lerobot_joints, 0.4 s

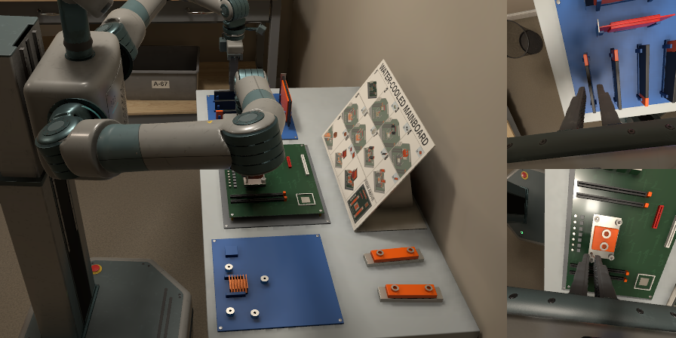R joints 109 23 -102 122 -78 77 1, 456 -42 930, 0 0 -100, 99 10 0, 10. L joints 114 82 -107 132 97 -93 56, 403 424 923, 0 0 -100, 10 -99 0, 23. Torso joints 618. Base. Camera 444 -1229 1863, 2 79 -61, 100 0 4
{"right_j1.pos": 108.7, "right_j2.pos": 22.7, "right_j3.pos": -101.8, "right_j4.pos": 122.4, "right_j5.pos": -77.8, "right_j6.pos": 77.2, "right_j7.pos": 0.7, "right_grip.pos": 8, "left_j1.pos": 113.8, "left_j2.pos": 81.7, "left_j3.pos": -106.7, "left_j4.pos": 131.9, "left_j5.pos": 97.1, "left_j6.pos": -93.0, "left_j7.pos": 55.9, "left_grip.pos": 18, "t1.pos": 618.0, "forward.pos": 0.0, "left.pos": 0.0, "turn_left.pos": 0.0}

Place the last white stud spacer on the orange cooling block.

{"right_j1.pos": 108.3, "right_j2.pos": 22.7, "right_j3.pos": -102.0, "right_j4.pos": 122.6, "right_j5.pos": -78.3, "right_j6.pos": 76.9, "right_j7.pos": 0.8, "right_grip.pos": 6, "left_j1.pos": 113.8, "left_j2.pos": 81.7, "left_j3.pos": -106.7, "left_j4.pos": 131.8, "left_j5.pos": 97.1, "left_j6.pos": -92.9, "left_j7.pos": 55.8, "left_grip.pos": 18, "t1.pos": 618.0, "forward.pos": 0.0, "left.pos": 0.1, "turn_left.pos": 0.0}
